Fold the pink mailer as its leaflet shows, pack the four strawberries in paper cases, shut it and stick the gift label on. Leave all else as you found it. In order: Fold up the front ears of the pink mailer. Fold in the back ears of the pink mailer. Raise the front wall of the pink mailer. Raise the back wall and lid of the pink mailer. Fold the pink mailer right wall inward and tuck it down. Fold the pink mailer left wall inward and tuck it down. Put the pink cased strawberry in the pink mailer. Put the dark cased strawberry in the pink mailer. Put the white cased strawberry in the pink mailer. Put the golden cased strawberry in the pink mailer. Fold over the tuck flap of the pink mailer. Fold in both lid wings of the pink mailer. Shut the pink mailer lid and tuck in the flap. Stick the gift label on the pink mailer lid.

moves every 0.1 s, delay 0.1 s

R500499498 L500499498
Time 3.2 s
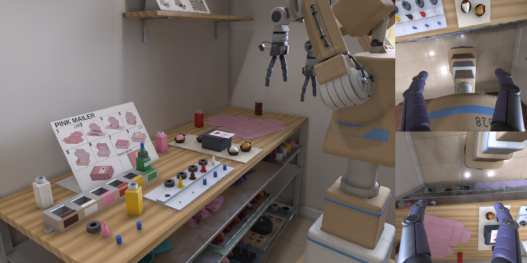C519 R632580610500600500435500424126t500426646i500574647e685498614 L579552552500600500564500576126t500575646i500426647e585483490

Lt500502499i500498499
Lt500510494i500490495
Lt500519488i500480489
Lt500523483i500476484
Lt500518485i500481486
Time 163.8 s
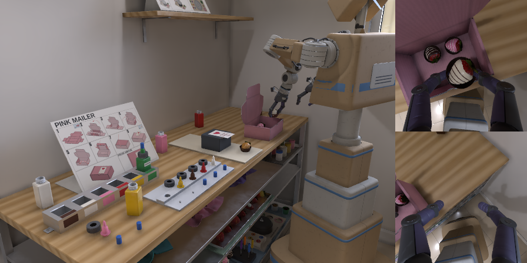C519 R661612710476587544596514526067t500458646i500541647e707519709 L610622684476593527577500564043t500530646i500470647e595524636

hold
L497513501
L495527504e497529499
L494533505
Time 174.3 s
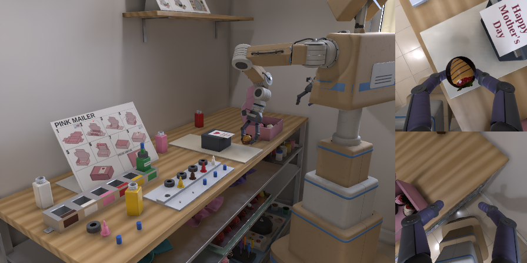C519 R660612710476587544596514525067t500458646i500541647e707519709 L561629609470594481445500584043t500530646i500470647e552529599

L511450521500505499500e513452514
L513460533500508498500e516462517
L514473543501512497500e517476519
L516486550501514496500e518489523
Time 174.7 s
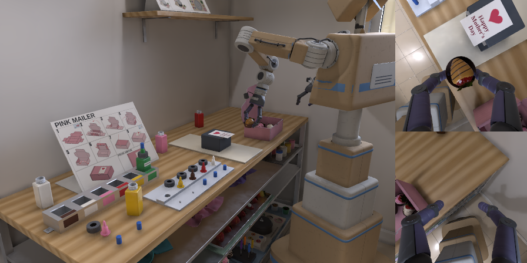C519 R660612710476586544596514526067t500458646i500541647e707519709 L566613621471594485455500589043t500530646i500470647e558513605

L518495551501516496500
L520500544501516497500
L522502537502517498500
L520503526502518500500
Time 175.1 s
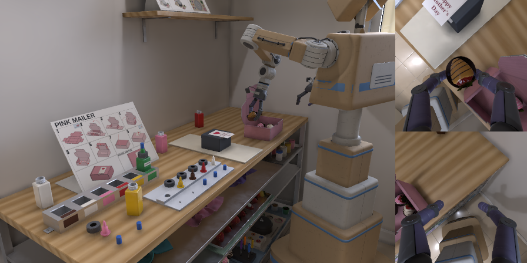C519 R660612710476587544596514526067t500458646i500541647e707519709 L573613641472596492477501597043t500530646i500470647e566513615

L517503519502519501500
L516504515501520502500
L516504515501519502500
L518504515501520502500
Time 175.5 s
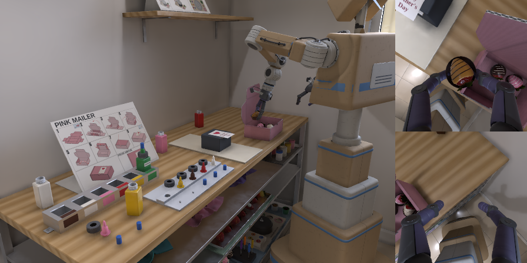C519 R660612710476587544596514526067t500458646i500541647e707519709 L580615649470595502505500600043t500530646i500470647e572514621

L519504515501520501500
L519505515501519501500
L519505515501520502500
L519505515501520502500
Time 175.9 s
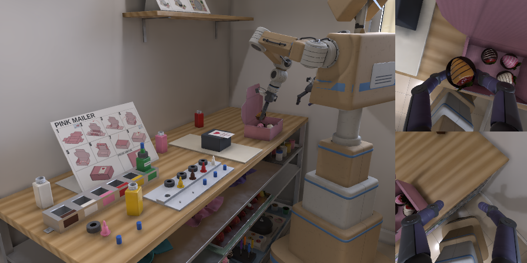C519 R661612710476587544596514525067t500458646i500541647e707519709 L588618656469594511533500594043t500530646i500470647e577516626

L520504515501520501500
L519504515501519501500
L519505515501519501500
L519505515501519502500
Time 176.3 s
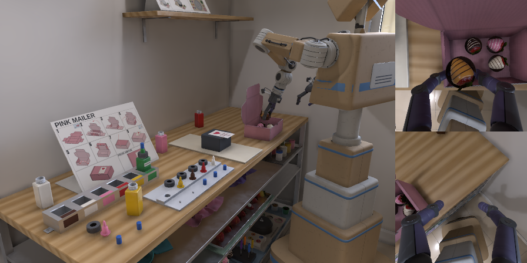C519 R661612710476587544596514526067t500458646i500541647e707519709 L596620663472594520558500582043t500530646i500470647e582518629

L519505514501519502500
L512502508501512501500
hold
hold
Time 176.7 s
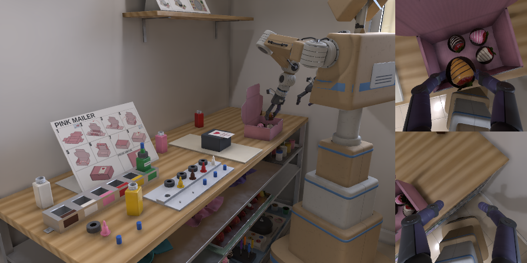C519 R661612710476587544596514526067t500458646i500541647e707519709 L601622667474593526571501570043t500530646i500470647e585519631

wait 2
L500499499
L499499498
hold
L499499498500501500500
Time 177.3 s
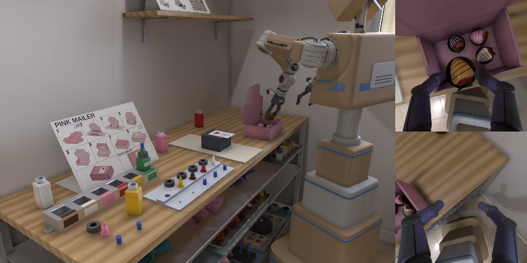C519 R661612710476587544596514526067t500458646i500541647e707519709 L600622667474593526571500570043t500530646i500470647e585519631

hold
L500499499500500500500
L500501499
L498513501
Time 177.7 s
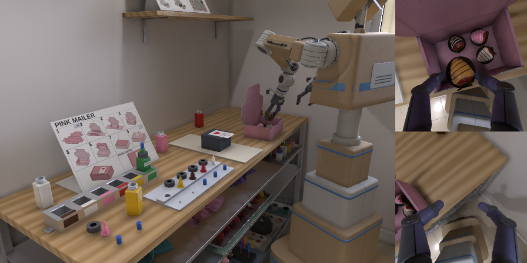C519 R661612710476587544596514526067t500458646i500541647e707519709 L600622667475593526572500570043t500530646i500470647e584519631

L496525503e496526500
L494531504e493533499
L494531503e495532498
L496526503e497530497
